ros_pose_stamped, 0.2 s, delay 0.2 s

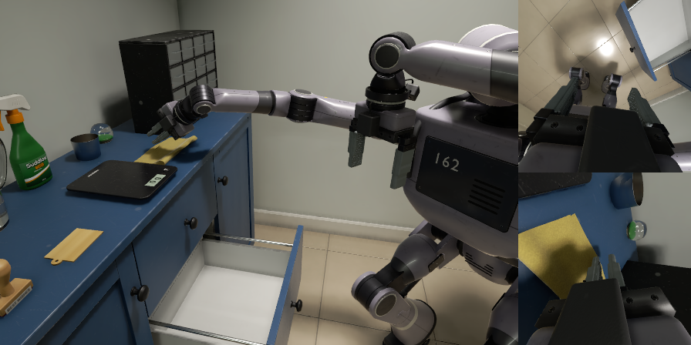R 658 -632 848, 51 -62 -59, 30 -51 80, 16. L 402 -33 919, 0 0 -100, 0 -100 0, 94. Camera 885 365 1210, -45 -77 -45, -86 51 -2
right_pose: {position: {x: 0.6585, y: -0.6325, z: 0.8484}, orientation: {x: 0.853, y: 0.261, z: 0.173, w: 0.418}}
right_gripper: {position: 0.0158}
left_pose: {position: {x: 0.4022, y: -0.0328, z: 0.9186}, orientation: {x: 1.000, y: 0.000, z: 0.000, w: 0.000}}
left_gripper: {position: 0.0940}

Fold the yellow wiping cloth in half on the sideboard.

right_pose: {position: {x: 0.6534, y: -0.6281, z: 0.8545}, orientation: {x: 0.881, y: 0.123, z: 0.217, w: 0.401}}
right_gripper: {position: 0.0798}
left_pose: {position: {x: 0.4023, y: -0.0327, z: 0.9186}, orientation: {x: 1.000, y: 0.000, z: 0.000, w: 0.000}}
